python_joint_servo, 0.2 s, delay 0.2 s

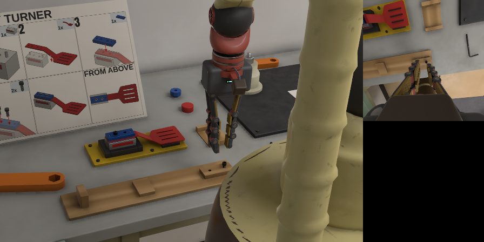R joints 30 23 43 95 1 19 -3, 448 -242 910, 0 1 -100, -49 -87 -1, 20. Torso joints 376. Camera -262 595 1594, 61 -61 -51, -70 -72 3
arm.servo_j([0.531, 0.396, 0.753, 1.664, 0.024, 0.332, -0.046])
arm.gripper.move(0.020)
torso.move(0.376)

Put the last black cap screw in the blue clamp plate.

arm.servo_j([0.553, 0.432, 0.778, 1.651, 0.010, 0.283, -0.182])
